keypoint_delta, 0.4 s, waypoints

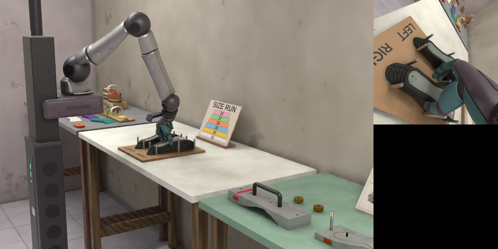R -92 539 2197, 22 96 18, -50 -5 86, 55, tips 14 10 124, 24 79 126, 7 80 126, -10 43 57, -22 42 51. Base. Camera 601, 0 21 98, 100 0 0

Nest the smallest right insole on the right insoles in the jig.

R500499500506500490494499510t501494500i500510500m500509500r500498505l500498507
